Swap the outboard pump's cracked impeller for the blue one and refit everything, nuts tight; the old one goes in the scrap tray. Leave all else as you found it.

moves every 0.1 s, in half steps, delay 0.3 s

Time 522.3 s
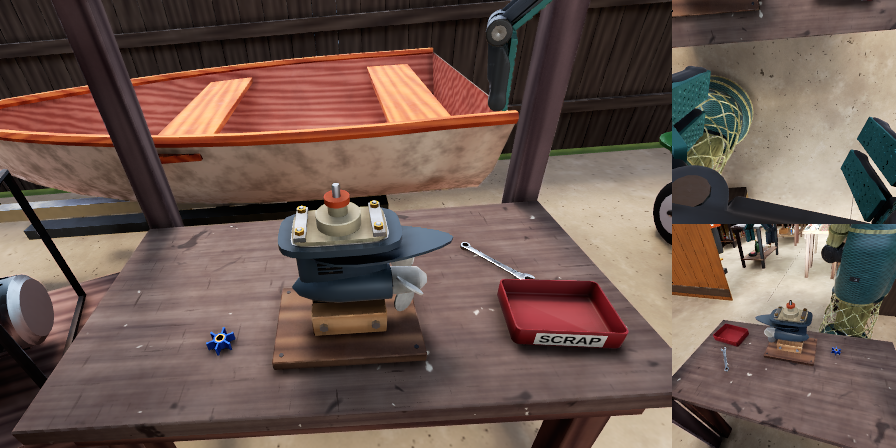C534 R543518311500600500594500465112e449436241

hold
R500496500
R500488500e500490500
R500478500e500478500
R498468501e500466500
R498460501e500460500
R500452500e499458498
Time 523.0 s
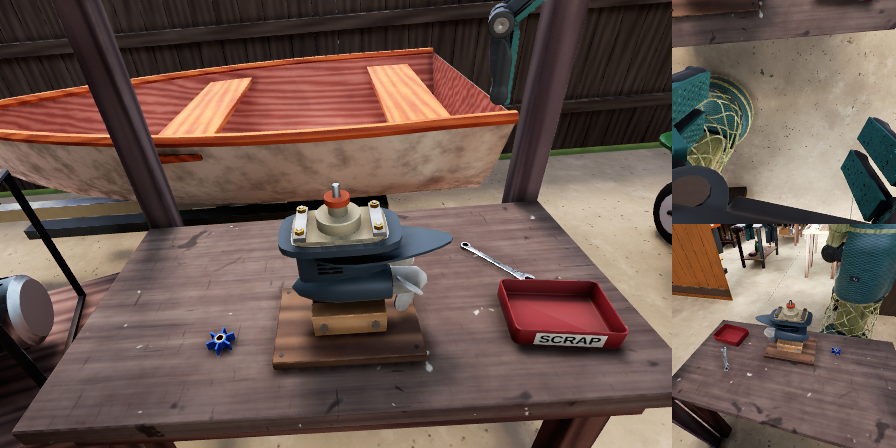C534 R544516311500600500594500465112e449435241

R499450498e499458498
R499452498e499458498
R498458501e500458500
R498460501e500458500
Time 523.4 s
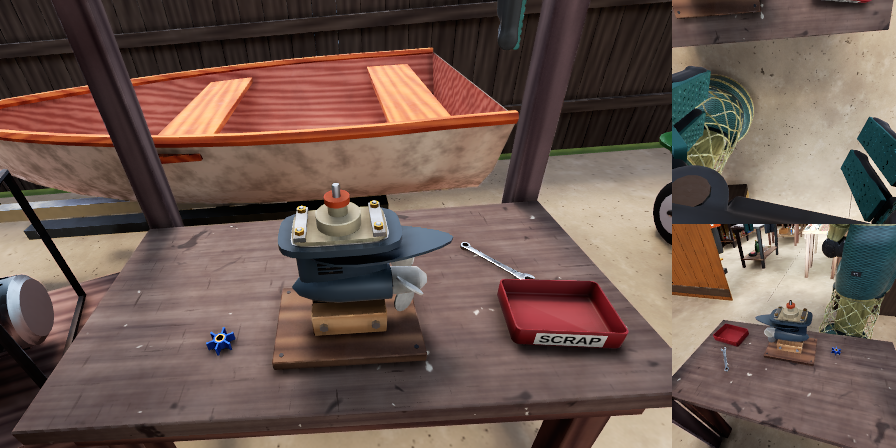C534 R544507311500600500594500465112e449427241

R500458500e500458500
R499456498e500458500
R499460498e500458500
R498460501e500458500
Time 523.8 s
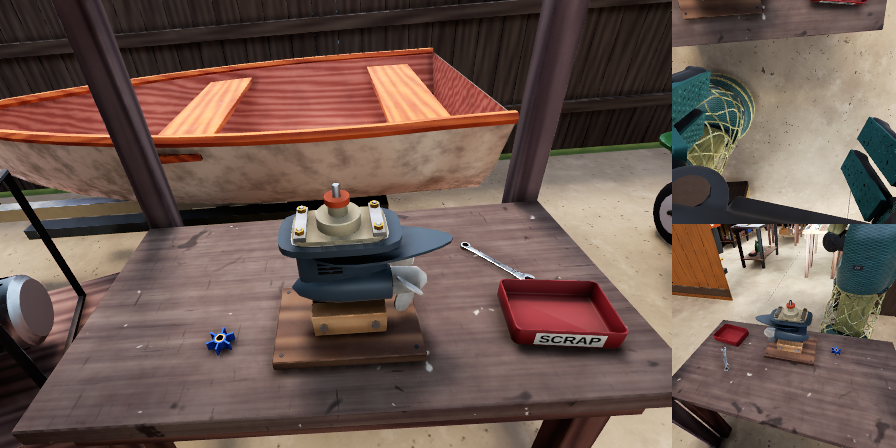C534 R543497311500600500594500465112e449418241

R498458501e500458500
R500456500e500458500
R500458500e500458500
R500458500e500458500
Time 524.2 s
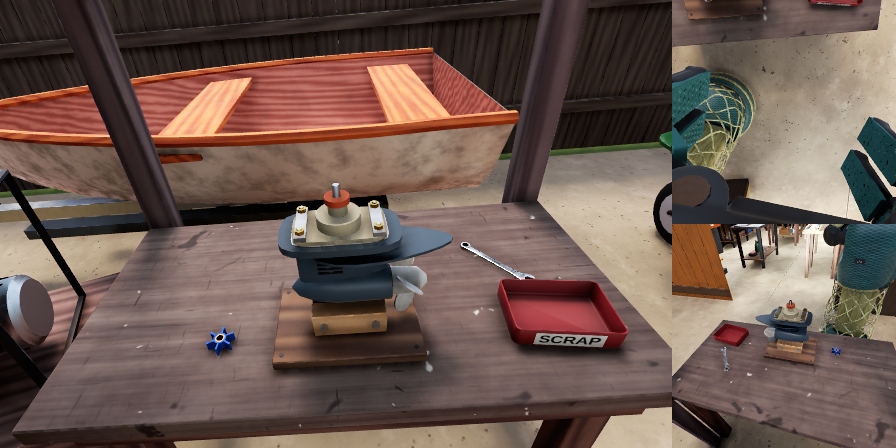C534 R543488311500600500594500465112e449408240

R500460500e500458500
R500460500e500458500
R498460501e500458500
R498456501e500458500
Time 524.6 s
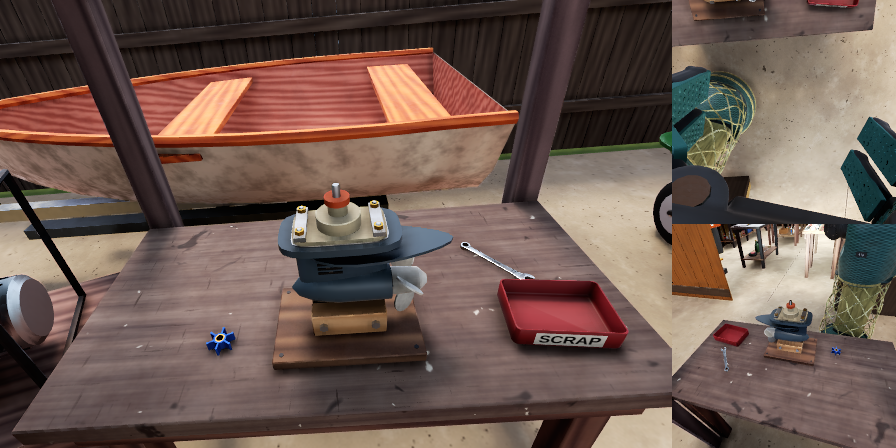C534 R544479311500600500594500465112e449399240

R499458498e500458500
R499462498e500458500
R500470500e499460503
R498480501e499472503
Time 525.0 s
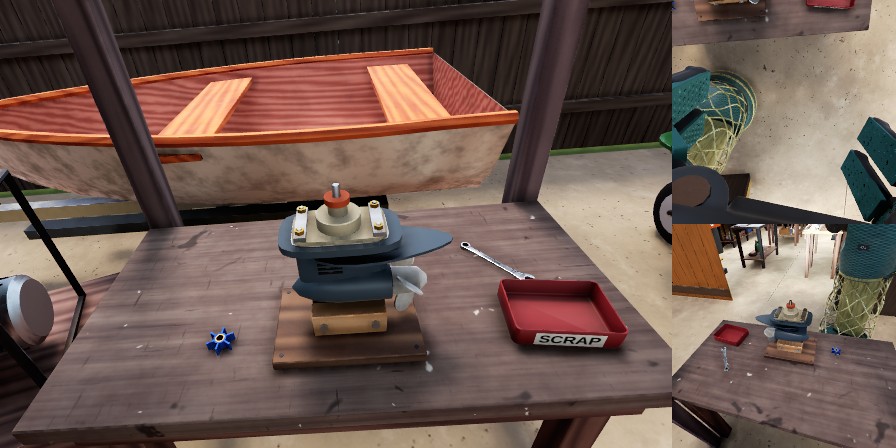C534 R544470311500600500594500465112e449390241

R498490501e500488500
R500496500e500498500
hold
hold
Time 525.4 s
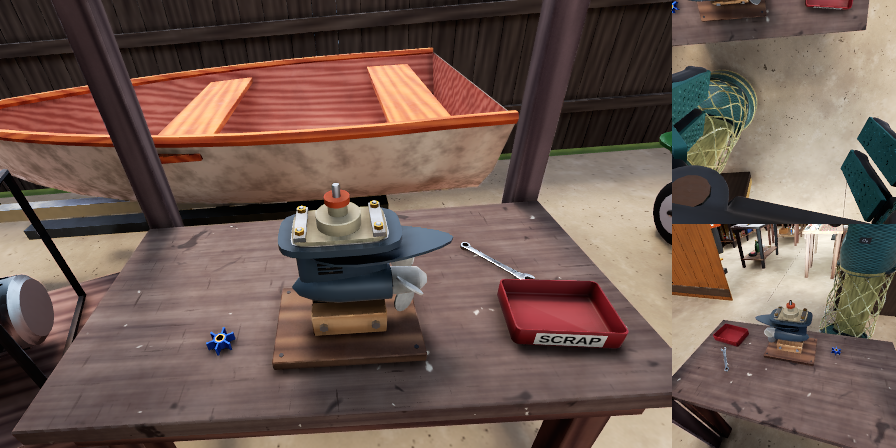C534 R543464311500600500594500465112e449382241

hold
Re505496493
Re520490478
Re531484465
Re534484463
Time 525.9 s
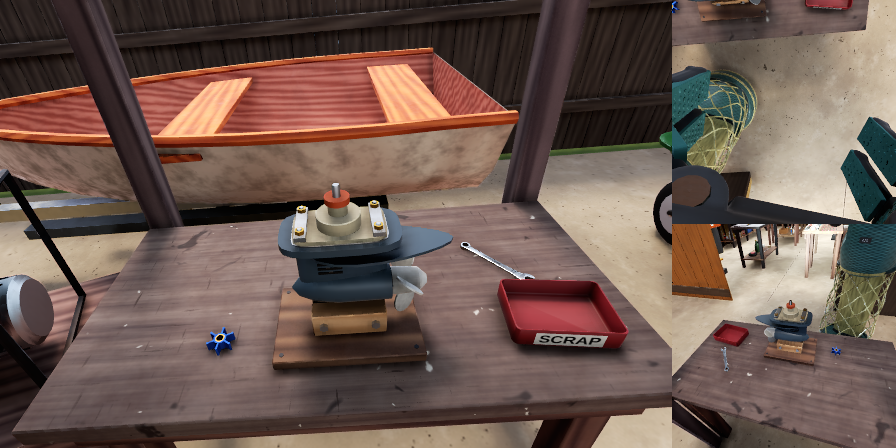C534 R543464311500600500594500465112e449382241

hold
hold
hold
B502500503
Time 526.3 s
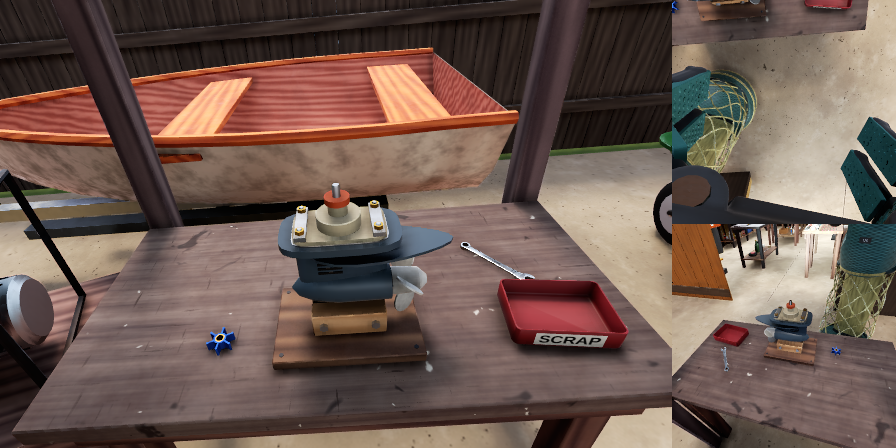C534 R544464311500600500594500465112e455379235

B509500516
B518501533
R498504513 B525501545
R494504515 B526501544
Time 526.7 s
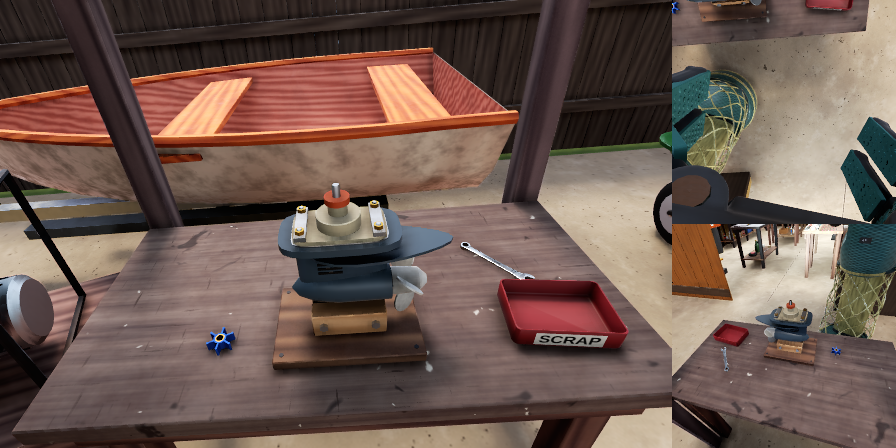C534 R543464313500600500594500466112e455379235

B520501535
B510500518
R503494485
hold
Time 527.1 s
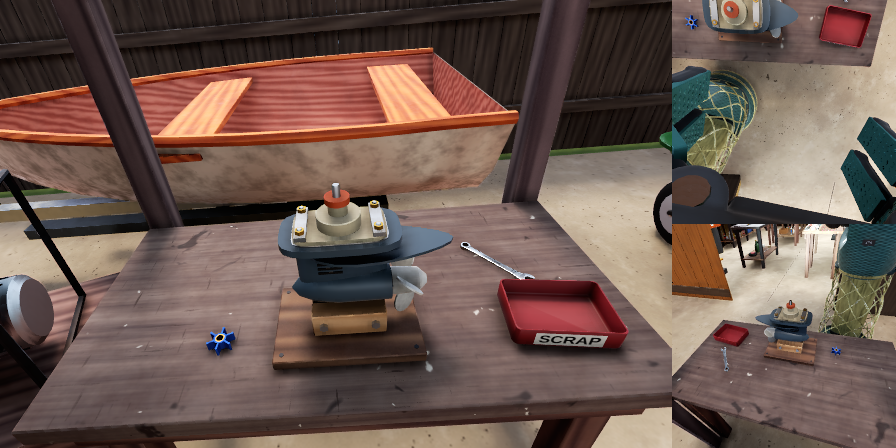C534 R529465341500600500598500478112e453379250

hold
hold
hold
hold
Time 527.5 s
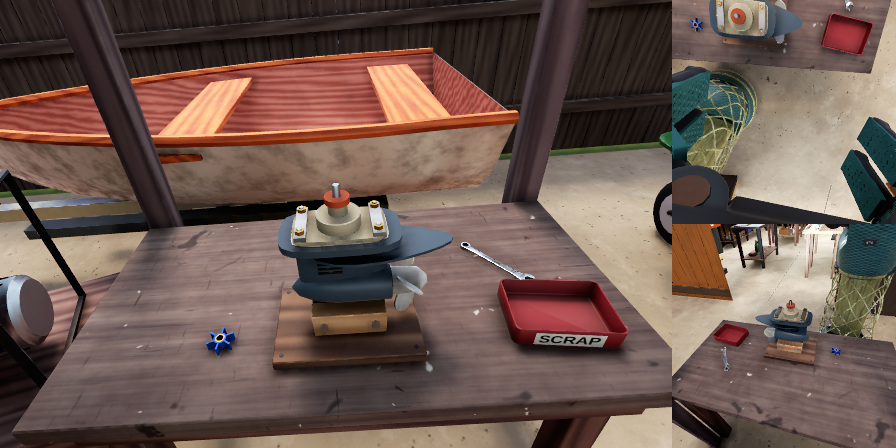C534 R528464342500600500598500480112e452379253

hold
hold
hold
R491514500
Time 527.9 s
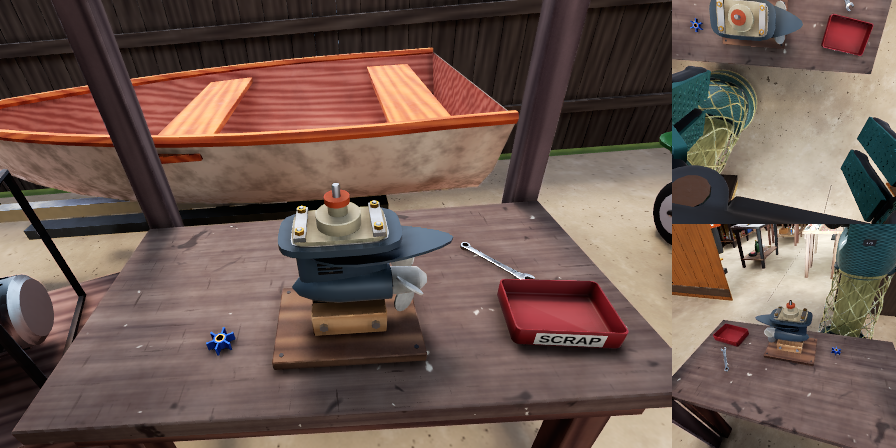C534 R527464343500600500598500480112e452379254

R482534501500498500500
R472558504500494500500
R463578507500492500500
R458588507500490500500e486508519
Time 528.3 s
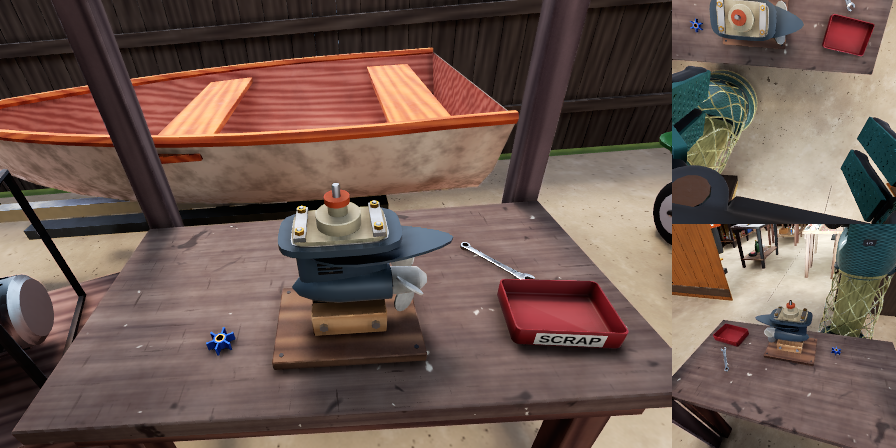C534 R526466343500600500598500480112e451379254

R456590506500490500500
R456592506500490500500
R454594507500488500500
R454594507500488500500e498512529
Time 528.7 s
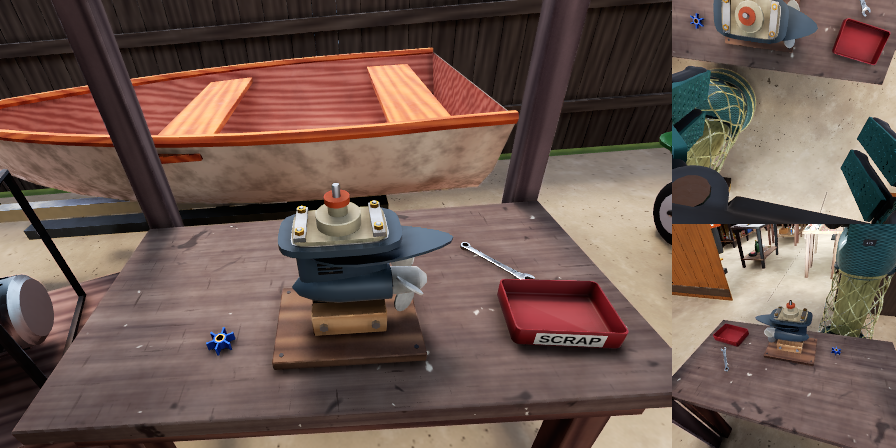C534 R519484344500600500599500487112e449380257

R456592506503488501500e499514530
R456594506503488501500
R456592506500488500500
R457590505500490500500
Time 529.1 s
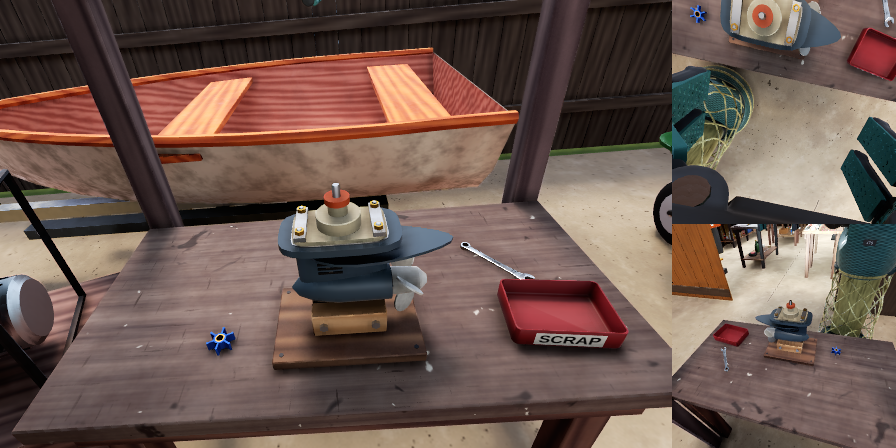C534 R509505346500600500600500495112e448383263

R460582506500492500500
R468562504
R479540503501496502500
R489520501
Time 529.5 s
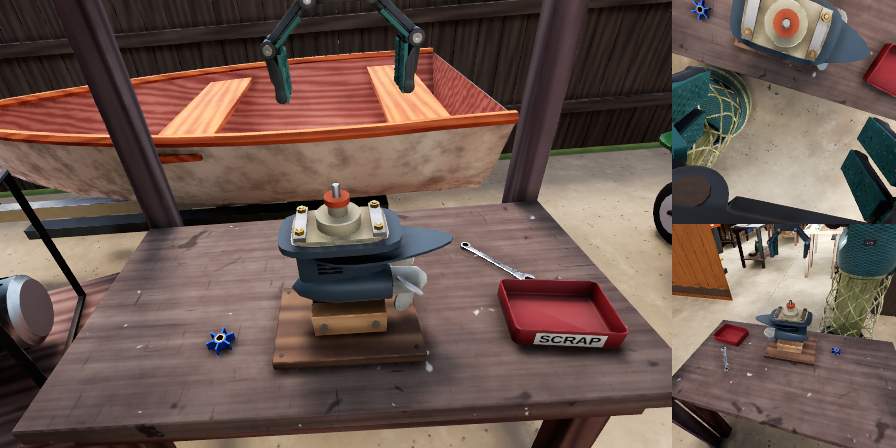C534 R499525347500600500600500503112e449387271

Re495504503
hold
hold
hold
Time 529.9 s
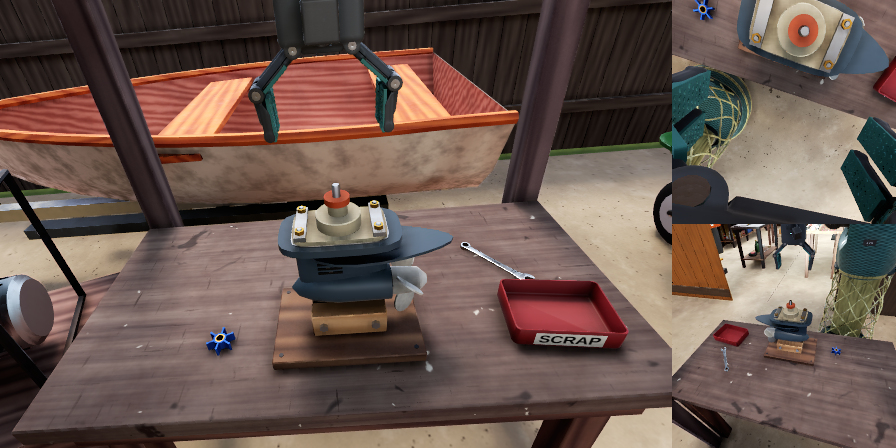C534 R495533348499600500600501506112e451389276

hold
R502516515502500499460
R499534535502502499460
R500554557500502500460
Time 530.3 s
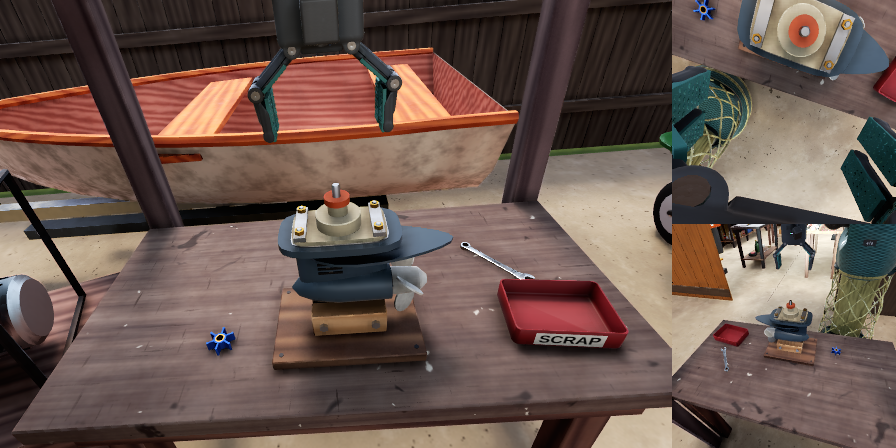C534 R495532348499600500600501506112e449390276

R500566571500500500460
R500560562500498500478
R501542543
R500520521
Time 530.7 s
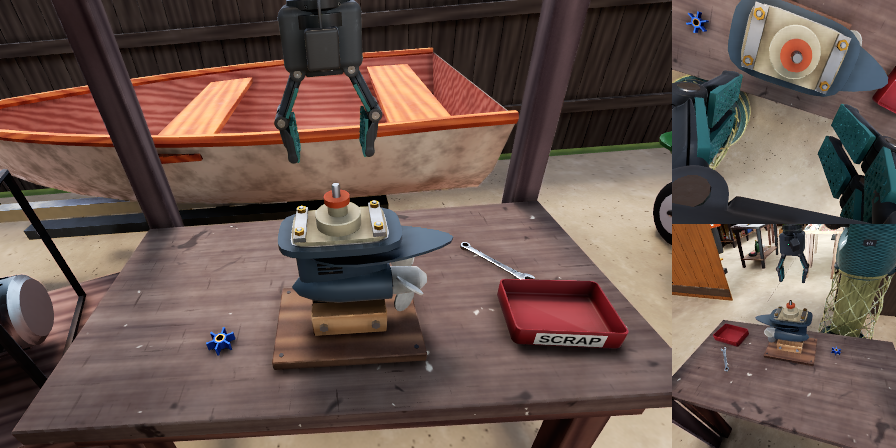C534 R495541357500600500600500505071e451394284

hold
hold
R500498500
hold
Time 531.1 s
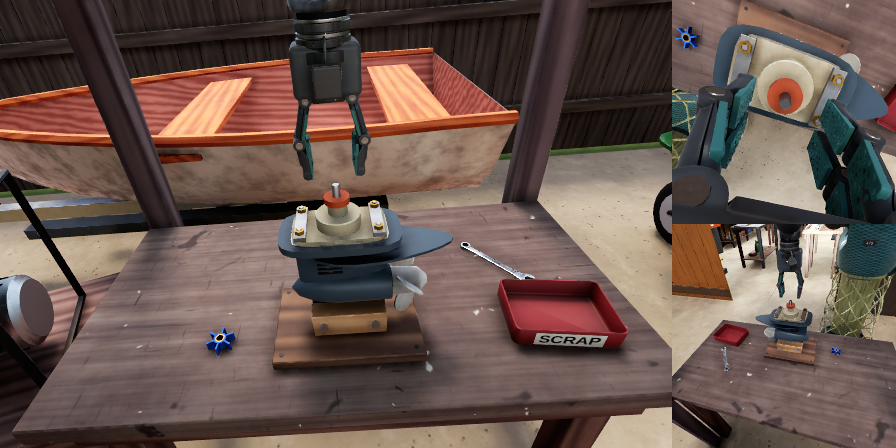C534 R495549365500600500600500506056e454402295

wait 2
R500502500500500500494
R500510500
R500532500
R500550500
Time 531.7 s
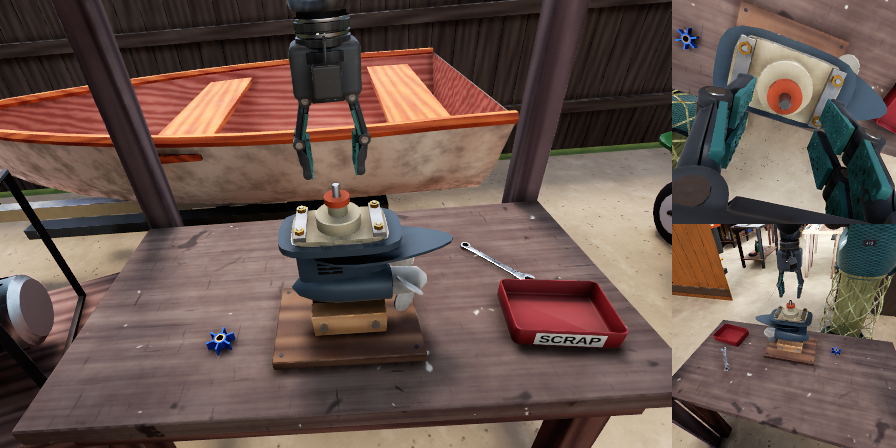C534 R495549365500600500600500506056e454402295

R500556500
R500546500e510522526
R499526498e502514515
hold
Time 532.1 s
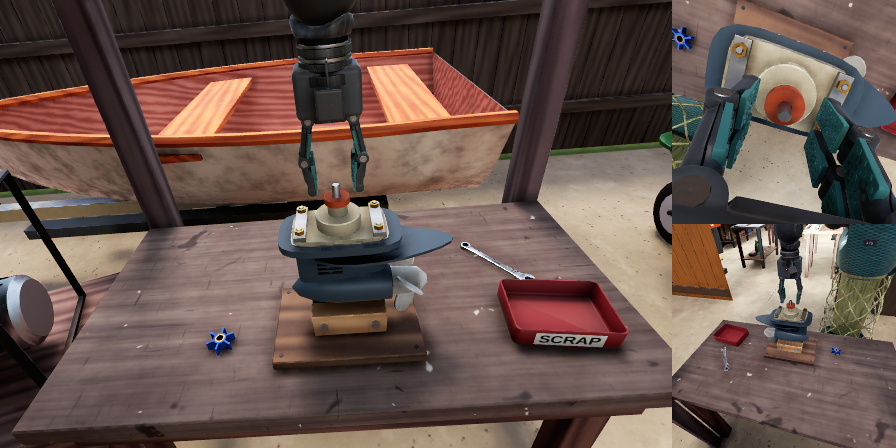C534 R495557365500600500600500506050e456405298

hold
hold
R500500500500500500460
R500500500500500500460
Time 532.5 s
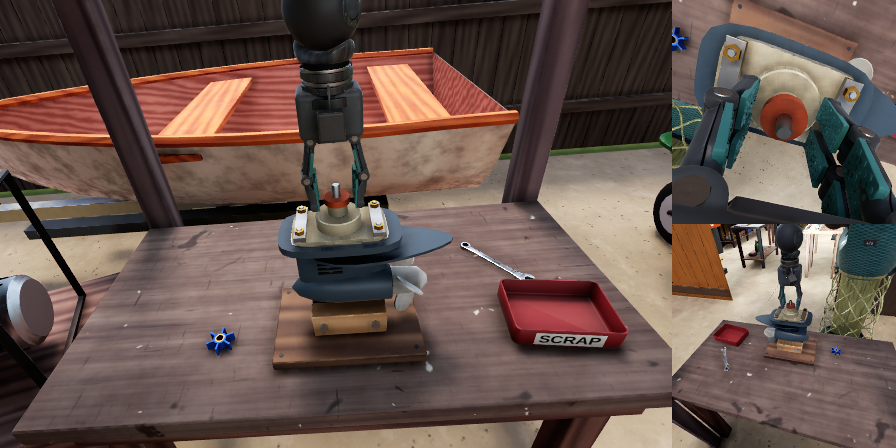C534 R495562365500600500600500506050e458409302

R500500500500500500460
R500500500500500500467
hold
hold
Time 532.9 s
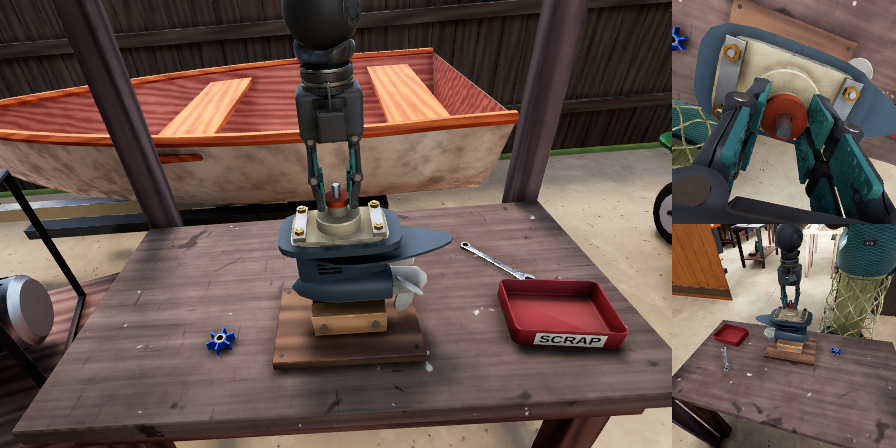C534 R495562365500600500600500506033e458409302

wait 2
Re514496497
Re541490491
Re557486487
Re563488486
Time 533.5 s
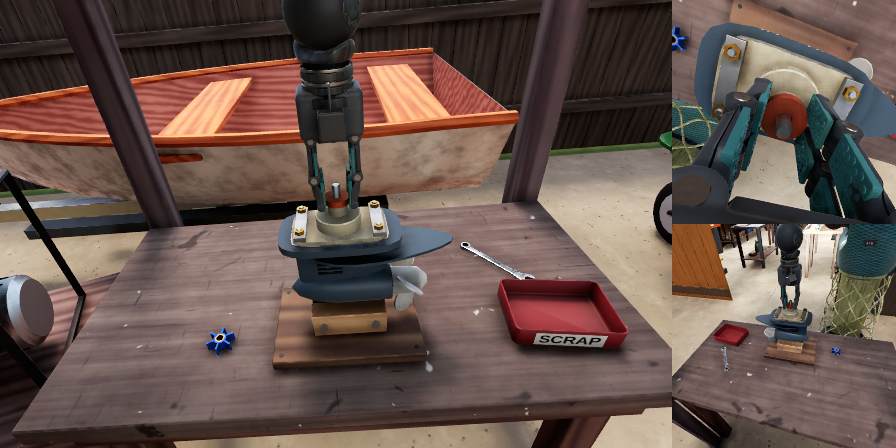C534 R495562365500600500600500506032e458409302

Re566490486
Re565492485
Re565494485
Re563498486
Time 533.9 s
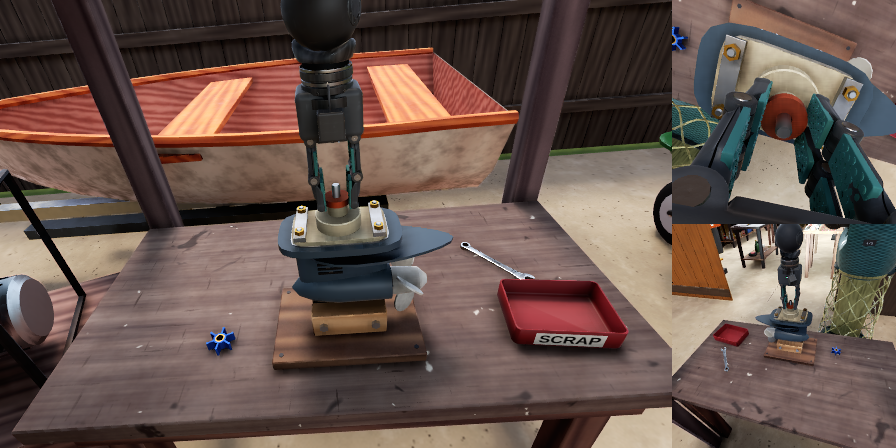C534 R495562365500600500600500506032e468406300

Re563498486
Re563502486
Re563504486
R500496500e557504484
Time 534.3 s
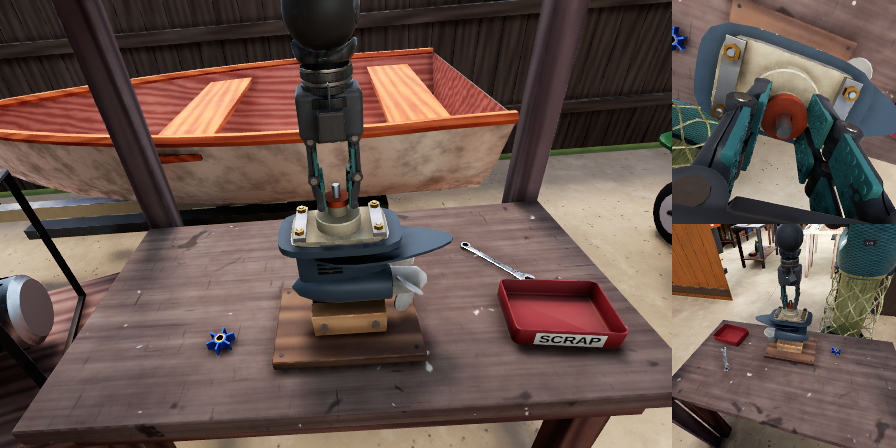C534 R495562365500600500600500506032e481405297

R500486500e534496483
R500472500e513486482
R499460498e501480477
R499454498e496476472
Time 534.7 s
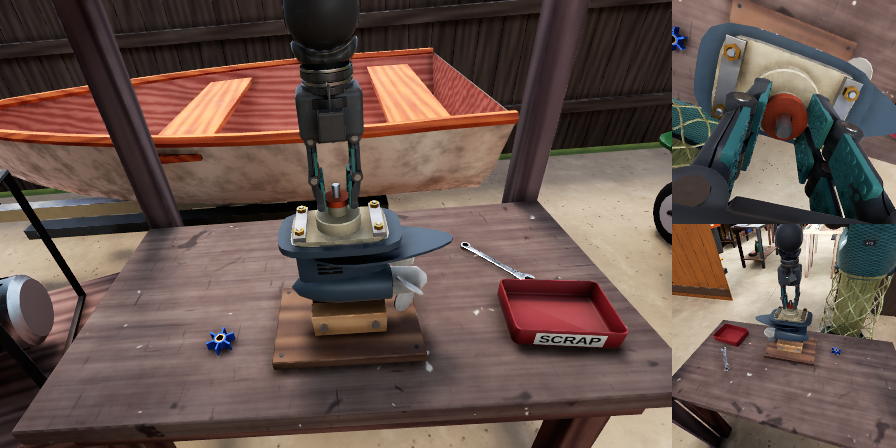C534 R495562365500600500600500506032e494406295

R500448500e496478472
R495448498500498500500e498478471
R477456492500488500500e494478473
R457468485500476500500e490482478
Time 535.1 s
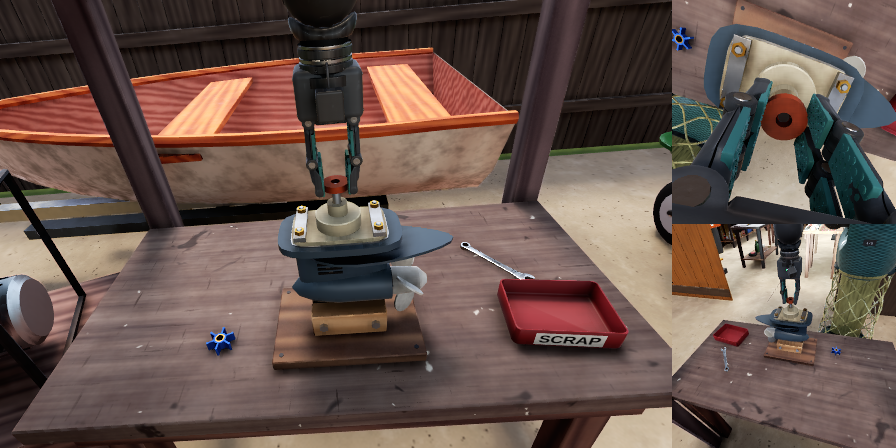C534 R495554365500600500600500506032e495403291

R428488478500462500500e485486485
R407502469500452500500e482490492
R398510465500444500500e481496499
R398516465500438500500e487500505
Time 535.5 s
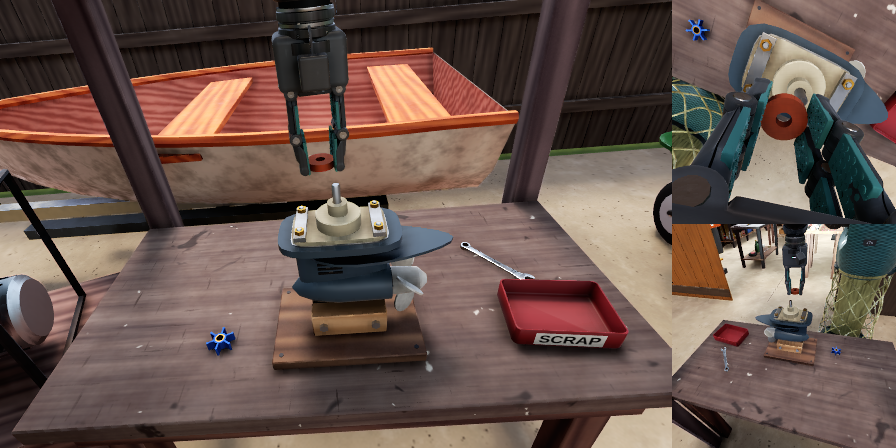C534 R489546362500600501598500518032e494398284

R400526469500432500500
R403534469498430501500
R407544469498428501500
R410552470499424503500
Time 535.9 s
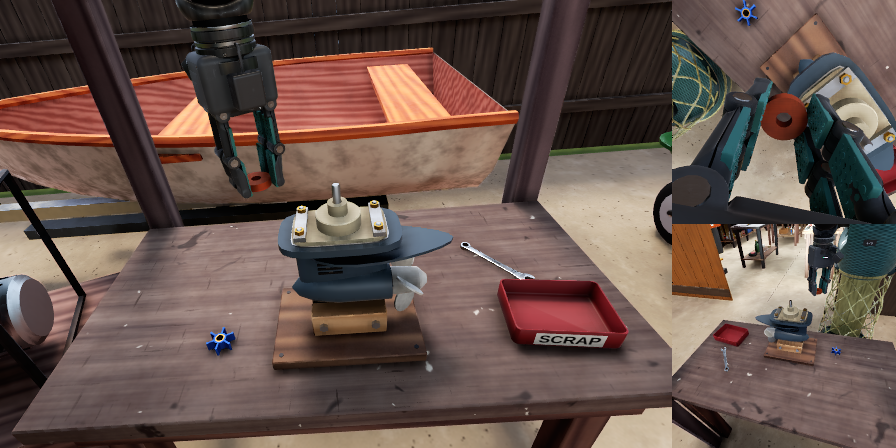C534 R467548355500600501581499559032e489396283

R416562473499422503500
R425572476501422502500
R433582478500422500500
R441588480500422500500
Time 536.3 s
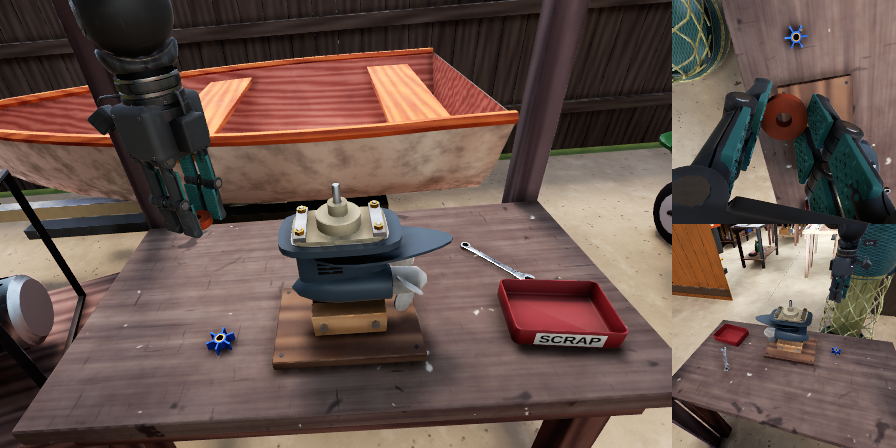C534 R447559348500600500537500593032e485400291

R450594484501424502500
R460596486501426502500
R465600487501428502500e465578565
R472602490500430500500e469584563
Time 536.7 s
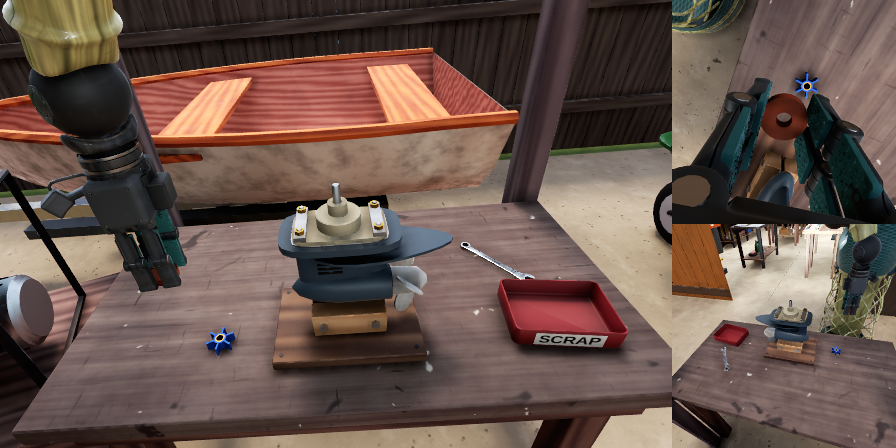C534 R433577343500600500478500598032e477412305

R480604493502434499500e461584558
R484606495503438501500e451582552
R489604497501444502500e443580545
R494596497500454500500e445576537
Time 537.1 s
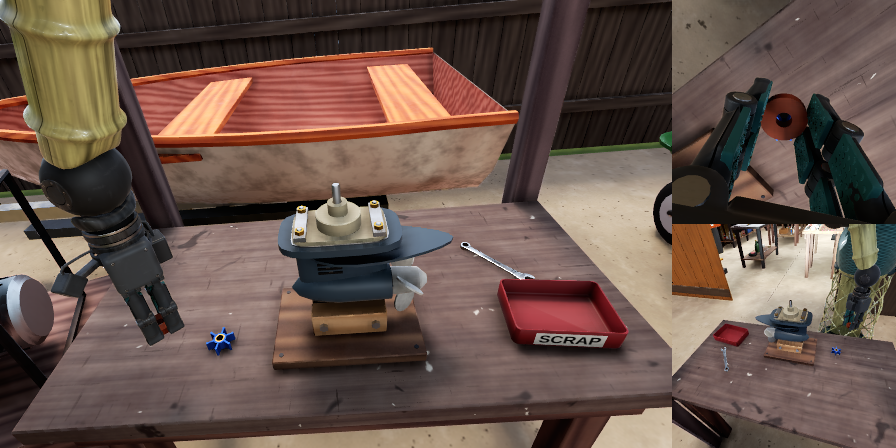C534 R426599340500600500431500572032e470429319

R496576497502466499500e475566530
R500552500502478499500e505552522
R500530500e522538515
R501520502500498500500e522526511
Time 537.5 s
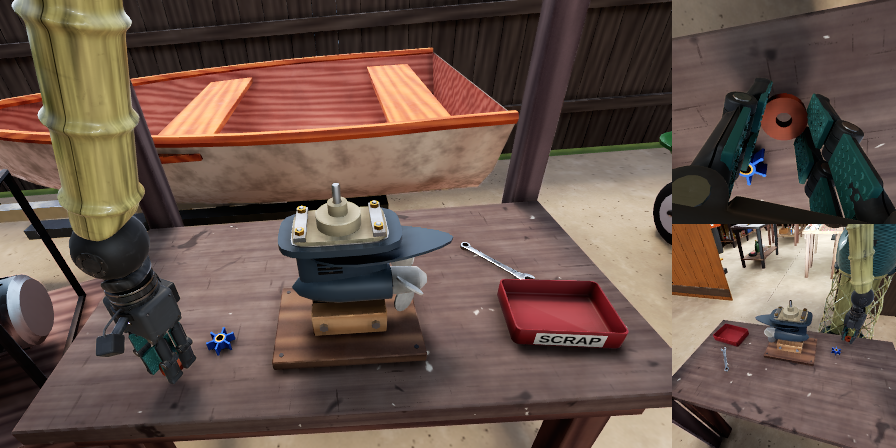C534 R424621340500600500408500540032e460448329

R500516500e523522508
R500512500e522520506
R500508500e514512504
R500506500500500500500e506508503
